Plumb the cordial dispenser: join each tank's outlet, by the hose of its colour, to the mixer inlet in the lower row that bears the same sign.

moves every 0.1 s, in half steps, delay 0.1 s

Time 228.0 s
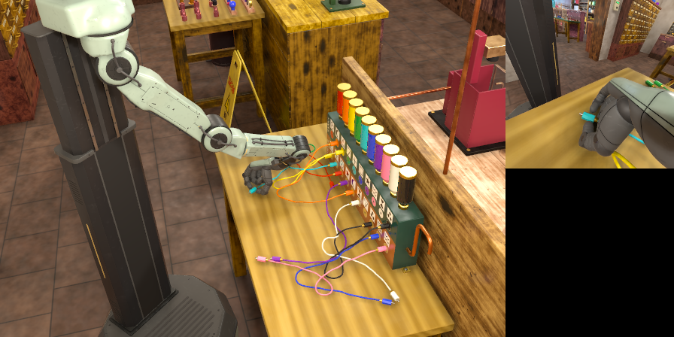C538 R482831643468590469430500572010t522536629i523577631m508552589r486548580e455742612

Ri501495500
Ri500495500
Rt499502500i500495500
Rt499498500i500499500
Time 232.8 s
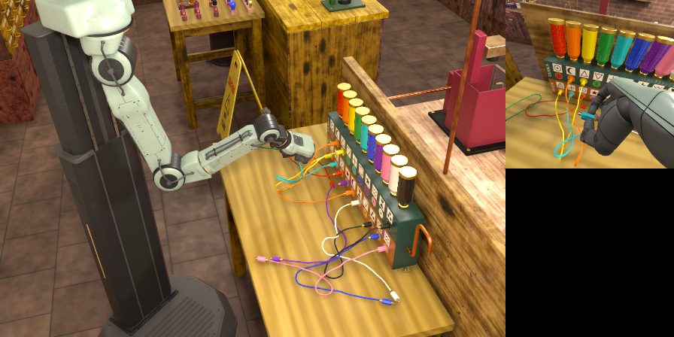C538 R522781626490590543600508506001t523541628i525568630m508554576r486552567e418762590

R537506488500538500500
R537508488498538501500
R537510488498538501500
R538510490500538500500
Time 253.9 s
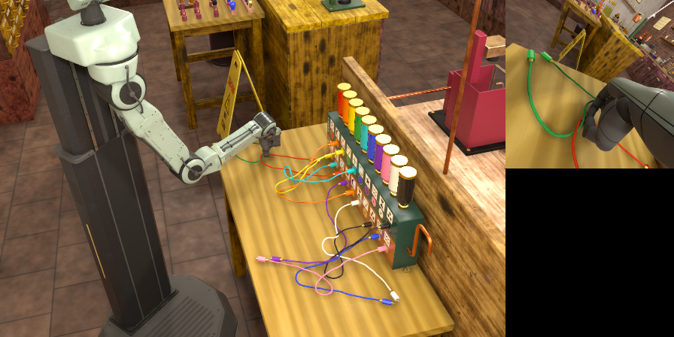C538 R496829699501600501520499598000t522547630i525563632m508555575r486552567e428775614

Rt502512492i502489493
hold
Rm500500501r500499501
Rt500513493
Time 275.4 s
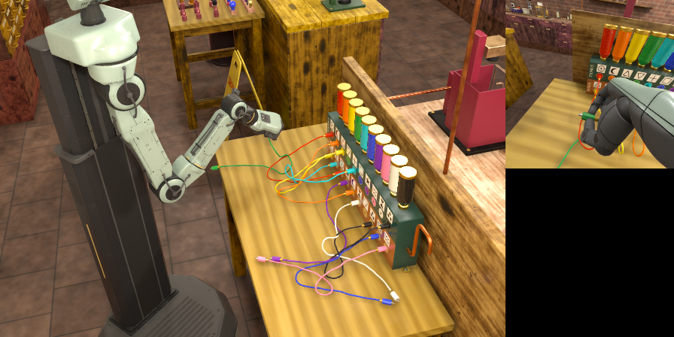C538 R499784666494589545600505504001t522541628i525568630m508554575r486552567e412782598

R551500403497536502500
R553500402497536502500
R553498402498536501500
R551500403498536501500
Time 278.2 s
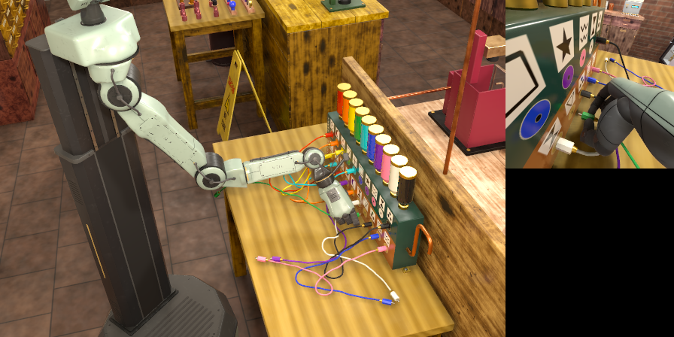C538 R567824592541589519519512403003t523540628i524568630m508555574r486552566e449769597

hold
R505500502500502500500
R514498504498506501500
R516496507498506501500
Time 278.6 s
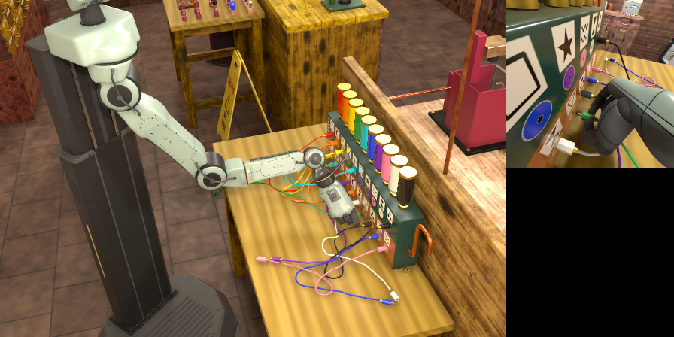C538 R568824592541589518517512402003t523540628i524568630m508555575r486552566e450768597

R512498505
R508500502
R507500501
R508498502500502500500
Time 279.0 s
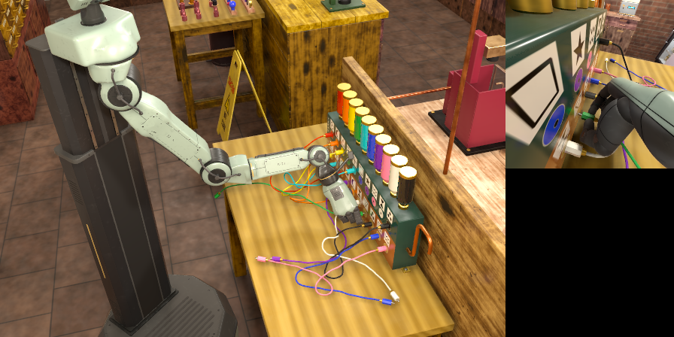C538 R571824593541589517515512402003t523540628i524568630m508555575r486552566e454766598

R508498502501504497500
R508500502501504497500t502511496i502490495r500500501
R508500502t502513495i502488494
R510498506501502497500t503515493i503486492
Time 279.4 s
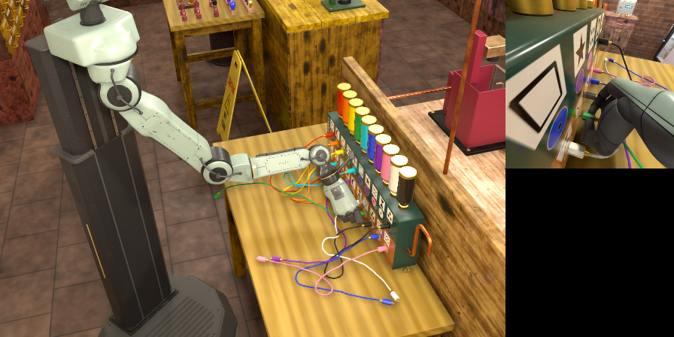C538 R571823593543589516513512402002t522540627i524568630m508555575r486552567e455765598

R510500506t503517492i503484491
R512500505499502498500t504519491i504482489
R515498506t504520490i502481488
R516498507501502497500
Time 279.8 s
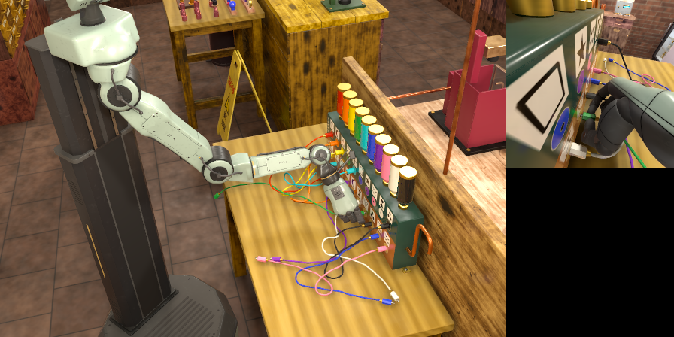C538 R572823593544588515511511401002t521541627i525568630m508555575r486552567e455764599

R517500506i504482489
R520498507
R520498507
R520498507t505519491i504481489
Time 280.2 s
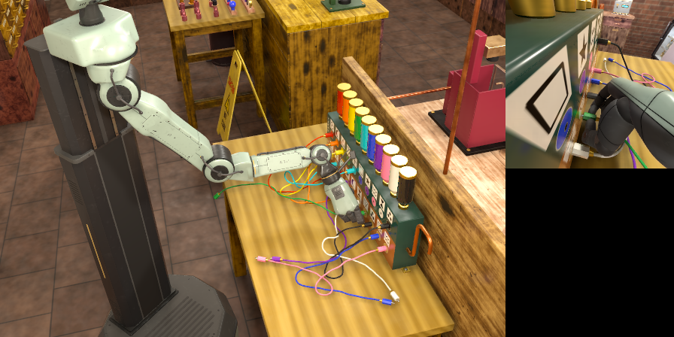C538 R573823593545588515510512401002t520541627i525568629m508555575r486552567e456764599

hold
R515498506500500500500
hold
hold
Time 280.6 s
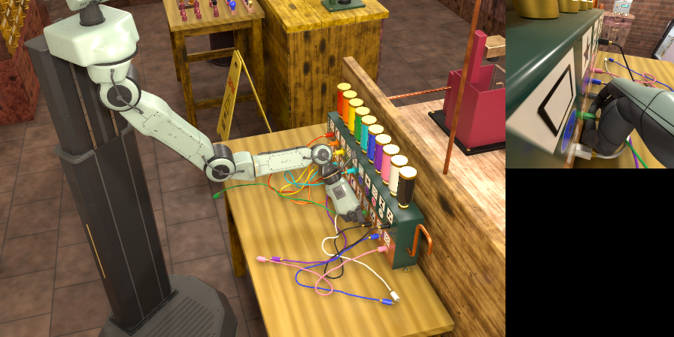C538 R574823593546588515510512401002t520541627i525568629m508555575r486552567e457763600

R506500503
R498500501t504515493i503485492
R498500501t501505498i501495498
R500500500t499500500i500499500
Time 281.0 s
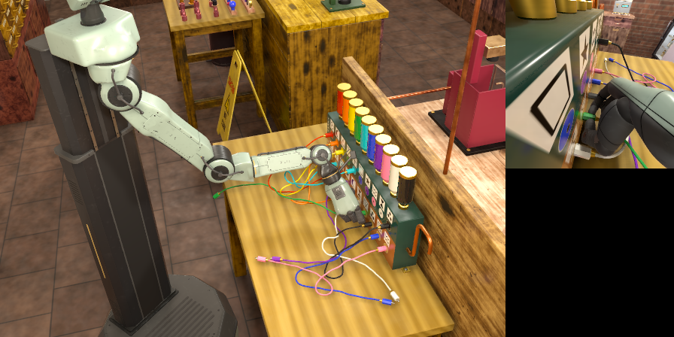C538 R573823593546588515510512401002t521541627i525568630m508555575r486552567e456764599

Rt499499500i499500500
R500502500i500500499
Rt500499499i500501499
Rt500497500i500502500
Rt501494501i499507500m500499504r500499503
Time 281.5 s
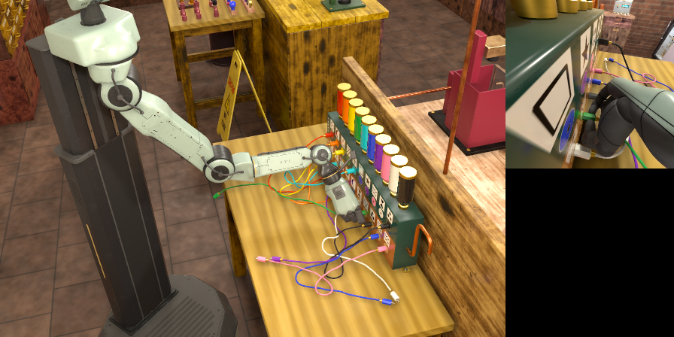C538 R574823593545588515510512401005t520538627i524570629m508555575r486552567e456764599

Ri499508501m500499507r500499506
Rt502495501i499509501m500499507r500499506
Rt502495502i499508502m500500507r500499507
Rt502495502m500500506r500499506
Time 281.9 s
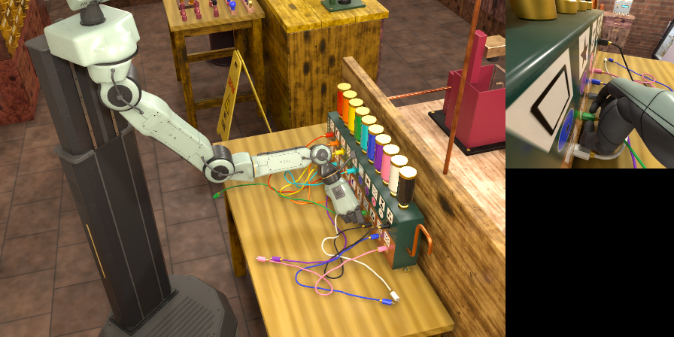C538 R573823593546588515510512401009t522536627i524576629m508553582r486550573e456764599

Rt501494502i499506502m500499506r500498505
hold
hold
R500500500i499505502r500500501
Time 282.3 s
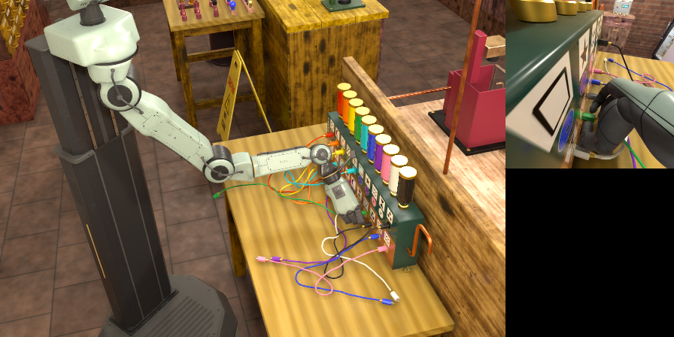C538 R573823593546588515510512401012t524534628i523577630m508552589r487548579e456764599

R500488500e500482500
R502472499t499497501e503462501
R502454499t499502500i500500501e502454499
R499446498t499504499i500496499e500458500
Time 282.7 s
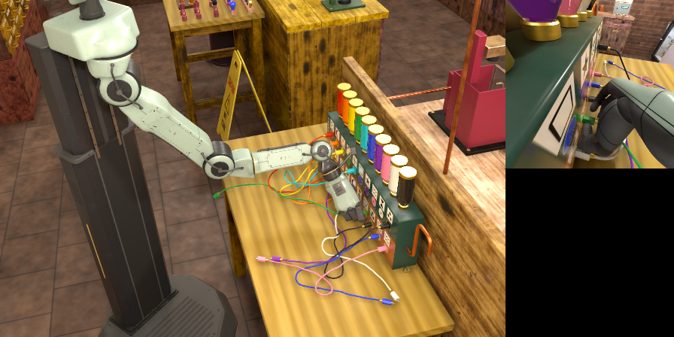C538 R574818593545588515510512401018t523530630i523582632m508552589r487548580e456760599

R499450498t500505499i501496499e500460500
R500458500e500460500
R500466500t500502500e500460500
R500478500e503464501
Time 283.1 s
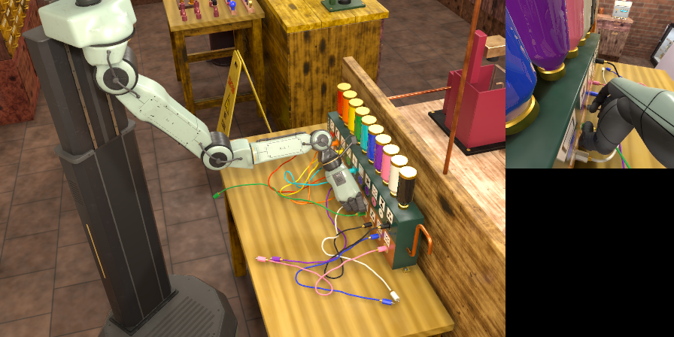C538 R573808593545588515510512401011t523535629i523578631m508552589r486548580e456751599

hold
hold
R500500500
hold
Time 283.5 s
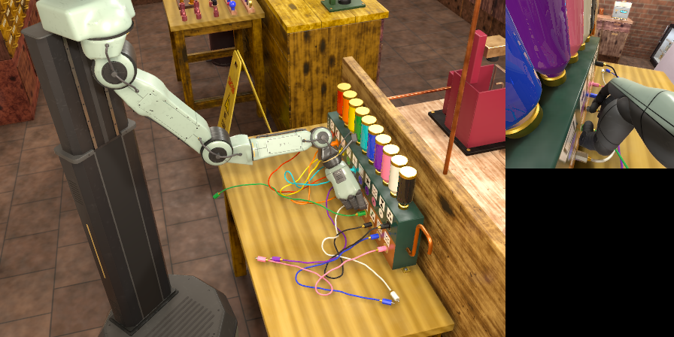C538 R573806593545588515510512401011t522535629i524578631m508552589r486548580e456746599

hold
R489496497
R475494493t500498500i500501500
R463492491501492502500
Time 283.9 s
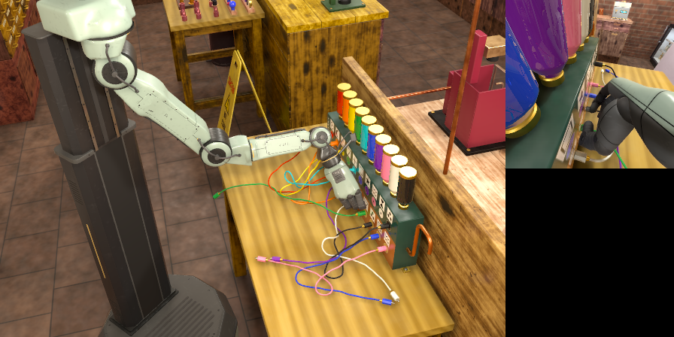C538 R572806593545588515510512401011t522535629i524578631m508552589r486548580e455747599

R457490492501482502500
R449490492498472501500
R446490494498464501500
R444490495498462501500
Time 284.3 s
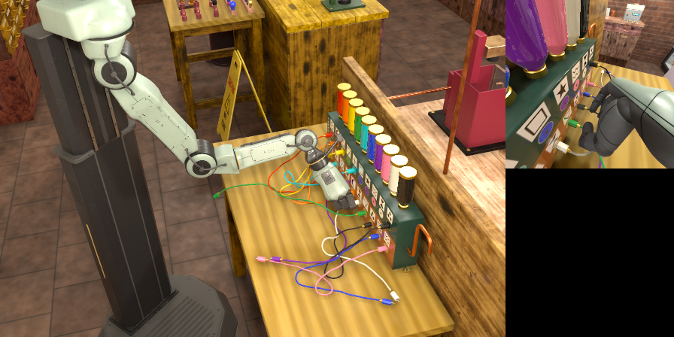C538 R561803591541588522526511404013t522534629i524579631m508552589r486548580e443755595

R443490497498462501500
R443492497498462501500
R446492498498462501500
R446492498498462501500
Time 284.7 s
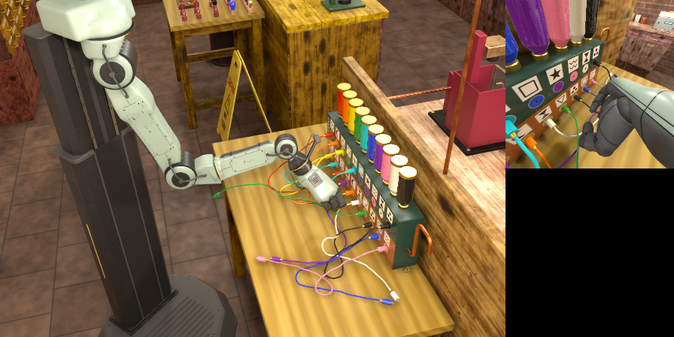C538 R548801591533589531553510416013t522534629i524579631m508552589r487548580e427762591

R444492499500460500500
R444492499500460500500
R444492499497462499500
R446494503497462499500
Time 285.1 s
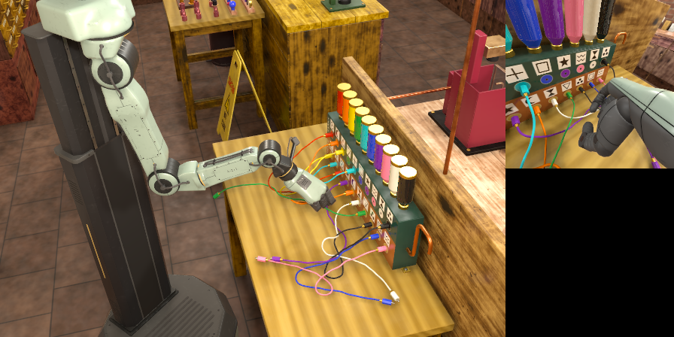C538 R536799591522590538575509435013t522534629i524579631m508552589r486548580e415765588

R446494505498462501500
R446494510498462501500
R447498511500462500500
R449500515500462500500
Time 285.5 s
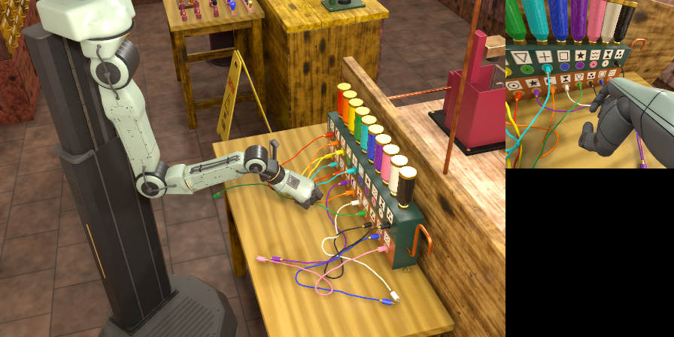C538 R523798593511590541591508459013t522534629i524579631m508552589r486548580e405766587

R449500519498460501500
R449502524497460499500
R450504526499462498500
R452504529500462500500
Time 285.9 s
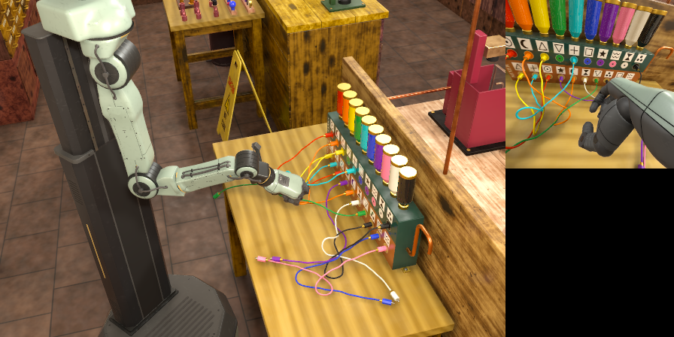C538 R511798597499591541599506488013t522534629i524579631m508552589r486548580e399766588

R456506532498462501500
R457506533498462501500
R457506533500462500500
R457508533500462500500
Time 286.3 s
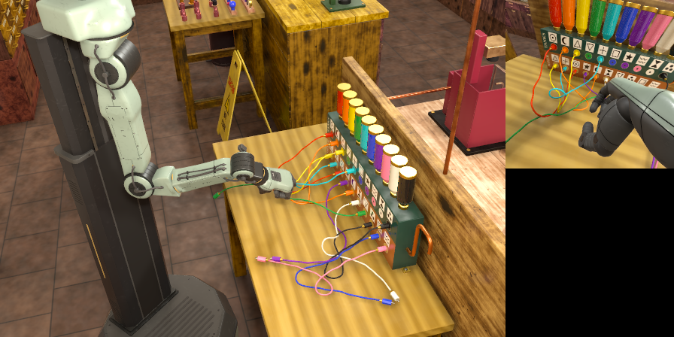C538 R500800604488592538598506517013t522534629i524579631m508552589r487548580e396767588

R456508536499462498500
R456506536499462498500
R458506535500462500500
R458508535502462499500
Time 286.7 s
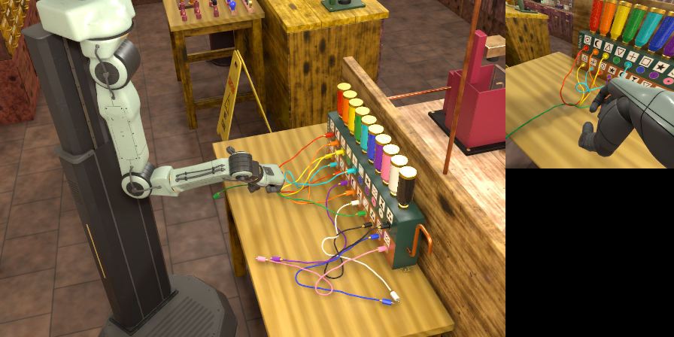C538 R490801612479592532589505545013t522534629i524579631m508552589r486548580e394767588

R458508535502460499500
R459510537500462500500
R460512539500462500500
R461512540502462499500
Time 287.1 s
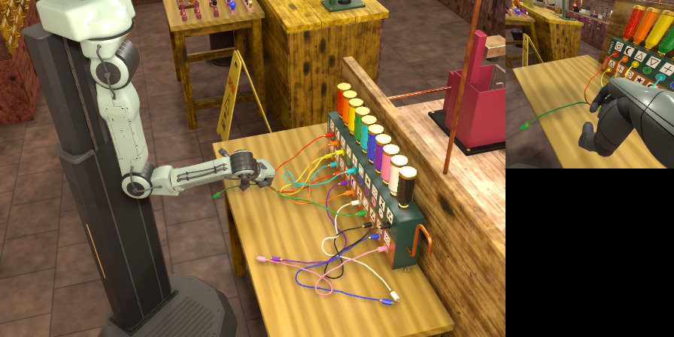C538 R480803620472593525572504569013t522534629i524579631m508552589r486548580e394767588

R463514541501462497500
R464516543501462497500
R466518542502462499500
R469520543502464499500
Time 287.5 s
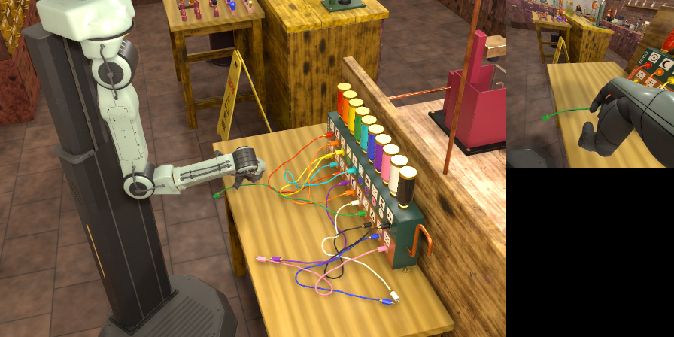C538 R472807629468593516549502587013t522534629i524579631m508552589r486548580e394767588

R470522544502464499500
R472524543502462499500
R472526541502462499500
R475530533502462499500
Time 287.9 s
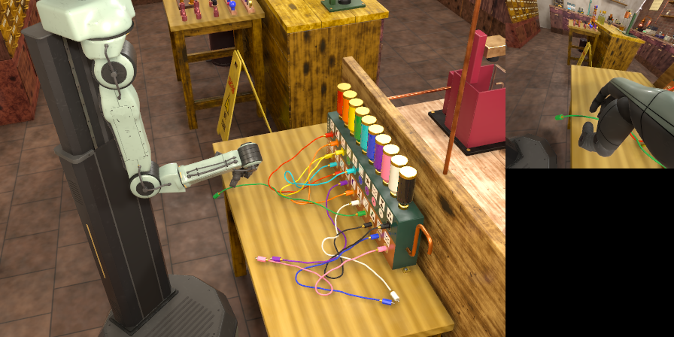C538 R465812638465594506521502598013t522534629i524579631m508552589r486548580e398767588

R479530523502464499500
R485524515503470498500
R491518508502478499500
R495510503502488499500
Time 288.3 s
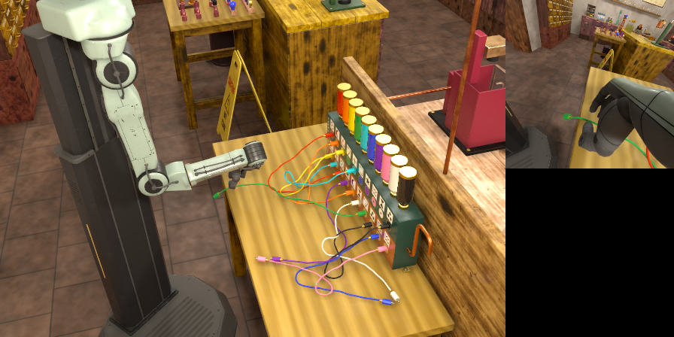C538 R461818642466594498496500600013t522534629i524579631m508552589r486548580e403766590

hold
R500500500500500500500
hold
hold
R494528517
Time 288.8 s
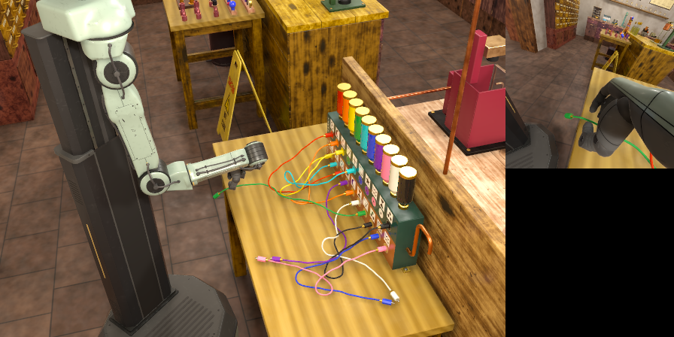C538 R460819643466594497492500600013t522534629i524579631m508552589r487548580e404766590

R486554533
R489554525
R498542508
R500530500
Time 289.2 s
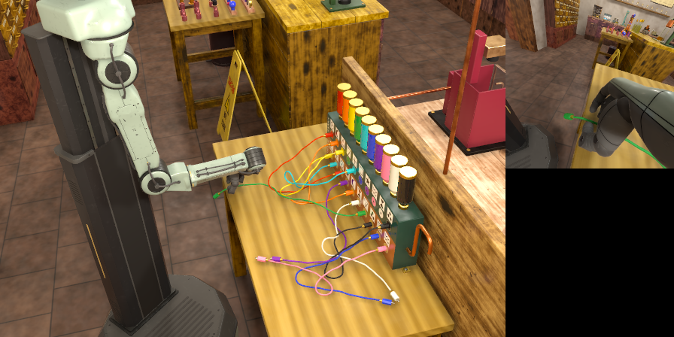C538 R458829647466594497492500600013t522533629i524579631m508552589r486548580e405766591

R499520498
R500510500
hold
Ri499501500
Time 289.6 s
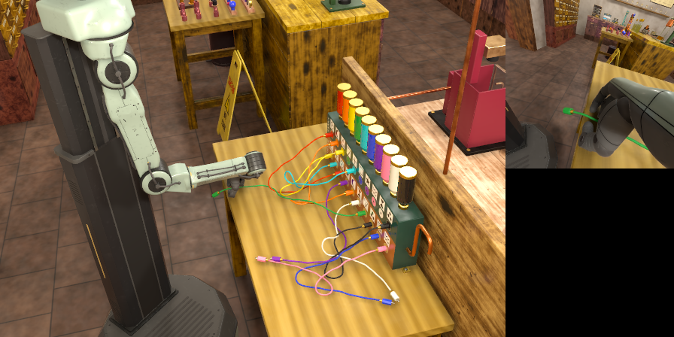C538 R458832647466594497492500600013t523534628i524579631m508552589r486548580e405766591

Rt499502500i499498500
Rt499505500i500495500
hold
Ri501495500
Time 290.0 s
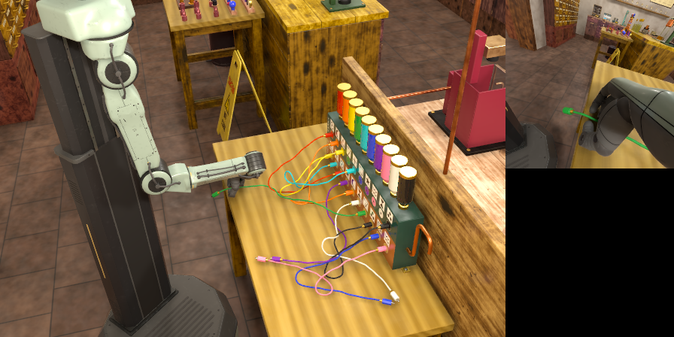C538 R459832647466594497492500600009t523536628i524575630m508552589r487548580e405766591

Ri501495500
Ri501495500
Rt499502500i500495500
Rt499503500i500495500
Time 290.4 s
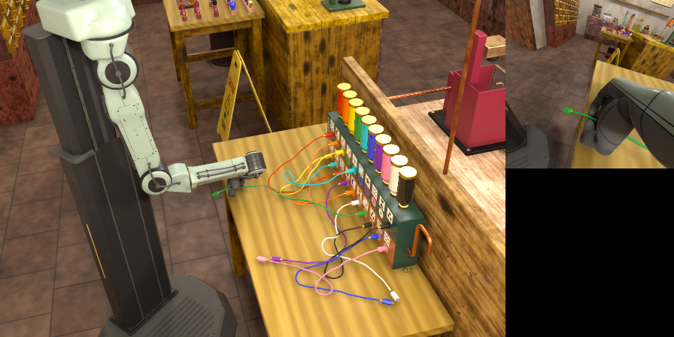C538 R459832647466594497493500600003t523538628i525569630m508552589r487548580e405766591

Ri500495500
Rt500504501i501495500
Rt500504501i501495500
Rt500504501i501495500
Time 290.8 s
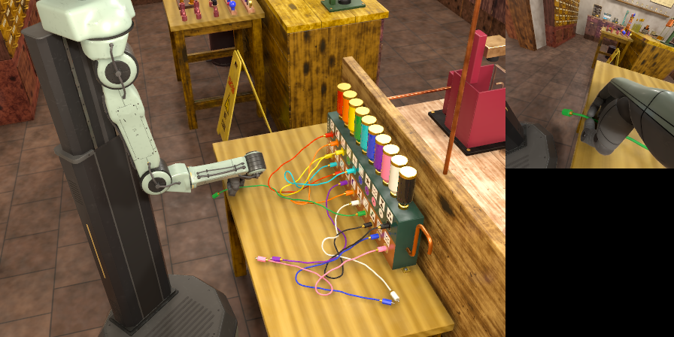C538 R459832647466594497492500600000t522542628i525564631m508552589r487548580e405766591

Rt500504501i501495499
Rt500501500i500496498
Rt501508496i501492494m500500499r500500498
Rt502516492i503485489m500500496r500500496
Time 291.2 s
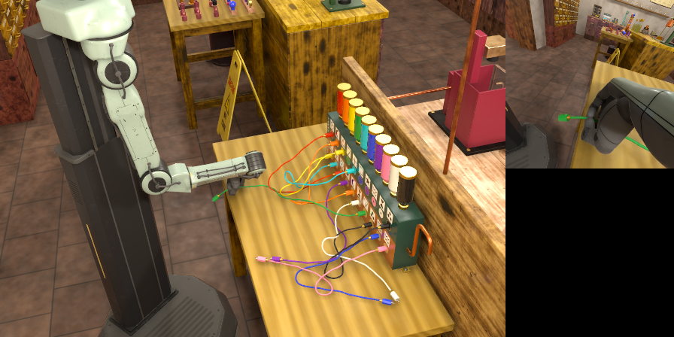C538 R459832647466594497493500600000t522543629i525562632m508552589r486548580e405766591

Rt503522488i505480485
Rm500500496r500500496
Rm500500496r500500497
Rm500500496r500500497
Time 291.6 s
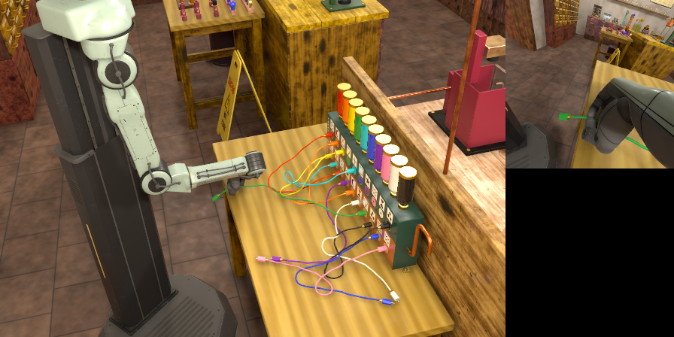C538 R459832647466594497492500600000t522545628i525561630m508552584r487549575e405766591

Rm500500496r500501497
Rm500500496r500501497
Rm500500496r500501497
Rr500501497
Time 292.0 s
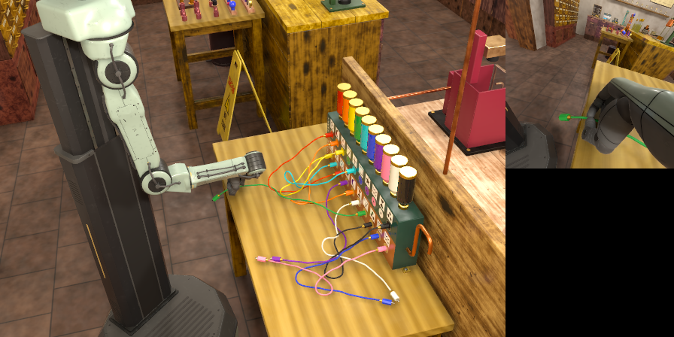C538 R459832647466594497492500600000t522545628i525561630m509553579r486550571e405766591

Rm500501498r500501497
Rm500501498r500501498
Rr500501498
hold
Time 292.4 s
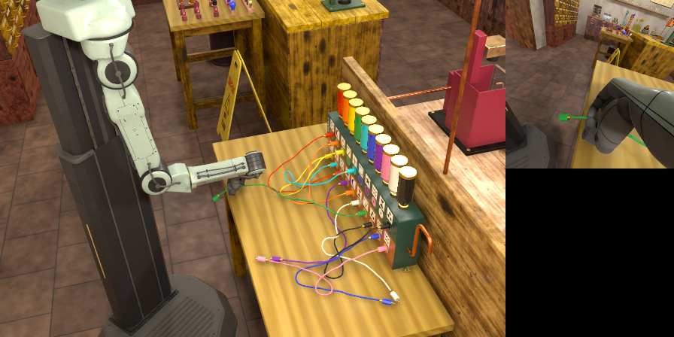C538 R459832647466594497492500600000t522545628i525561630m509554576r486551568e405766591

hold
R499480498
R502458499501502502500
R510446506501512502500t503518491i504483488m500501499r500501500
R518448515499522503500
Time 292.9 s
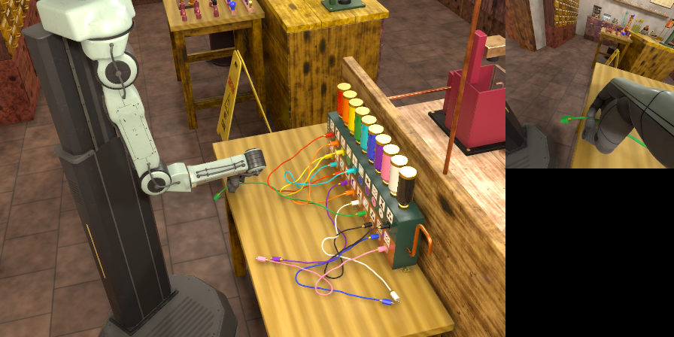C538 R459828647466594498493500600000t522545628i525561631m509554576r486551567e404766591

R522462522499528503500t503516492i504485490
R524480526502532503500t503518491i504483488
R522494527502536503500t503520489i504481486m500500501
R520502523501536502500t503518490i504483487
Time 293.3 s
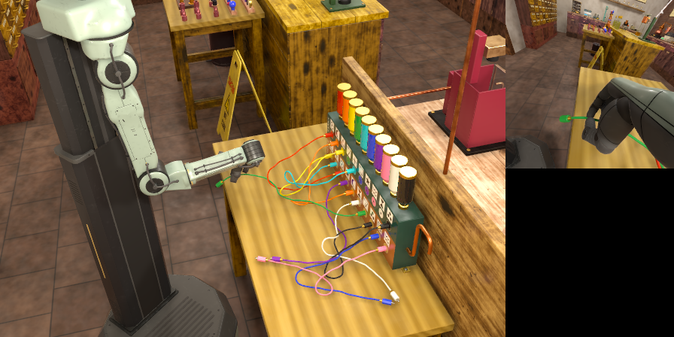C538 R463819652464593505514500599000t521544628i525561631m509555575r486552567e403766590

R517506522501536502500t503520489i504481486
R516508521501536502500t504522487i505479484
R516508521501536502500
R515510519503536501500
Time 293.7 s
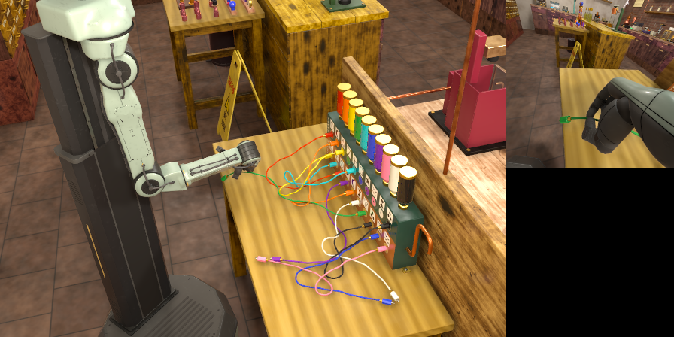C538 R467820658465592515540500592000t522545628i525561631m509555576r486552567e399766589

R513512520503536501500
R513514518504536503500
R513520518504536503500
R513524518503534501500
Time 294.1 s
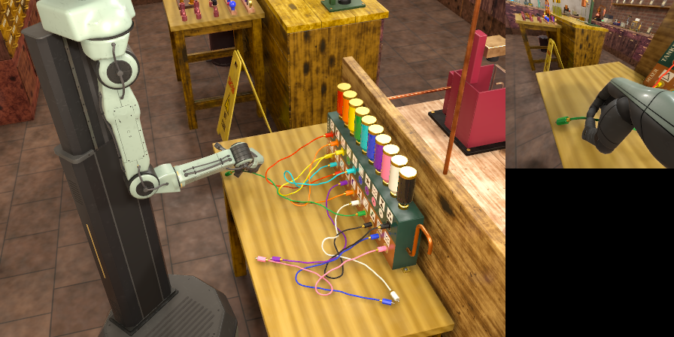C538 R471823662468591526564500577000t522545628i525561631m509554576r486552567e394767587

R511528515503532501500
R507532512503528501500
R505526509503520501500
R503518505503514501500
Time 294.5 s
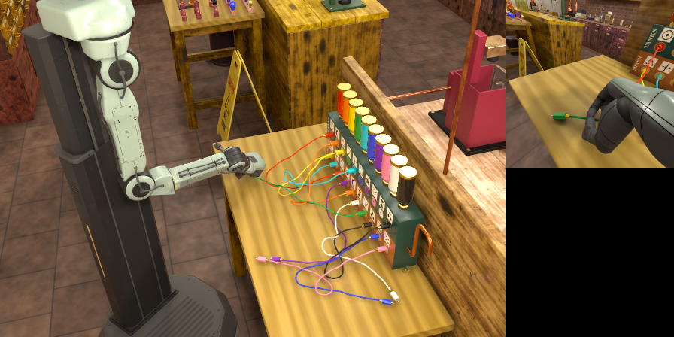C538 R474829666474590535580500560000t521545628i525561631m509554576r486552567e391766586

R502510503500508500500t504520489i505481486
R501506502t503516492i504484489m500500499r500500499
R500502500t502512494i502488492m500500498
Rt502511495i502489493m500500499
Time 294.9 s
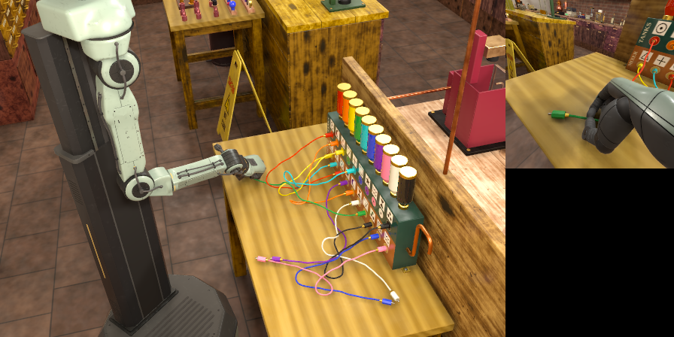C538 R474831667476590537584500554000t521545628i525561631m509554576r486552567e391766585

hold
Rm500500501r500500501
hold
Rt501510495i500490493m500499502r500499502
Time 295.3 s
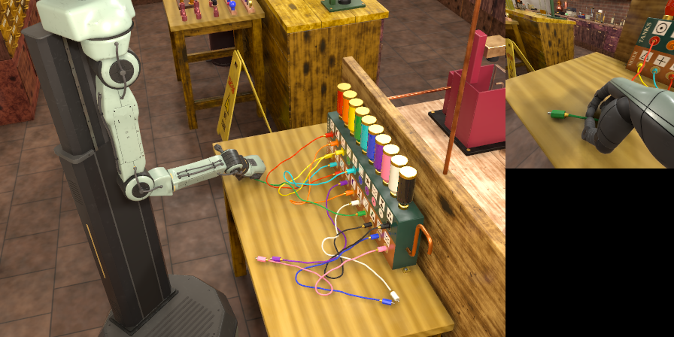C538 R474831667476590537584500554000t522544629i527561632m509554575r486552566e391766585

R498500501t501502498i499500496m500499506r500498505
R497500502500496500500t500493500i497511498m499501509r500499506
R494500506500490500500t500489502i496517499m499499511r500497509
R491498512500486500500t500488502i496517500m499499509r500498508
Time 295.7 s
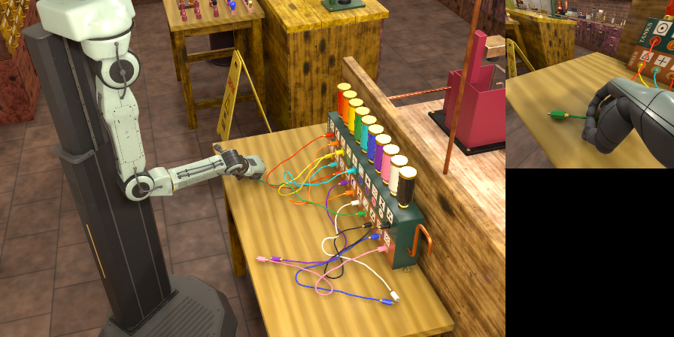C538 R474831668476590537583500555000t522544627i526565630m508554581r486551571e391766585

R486498517500482500500t500494500i498509501m500499505
R485498518500478500500i499502500r500500503
R483498519500476500500
R482498517500476500500
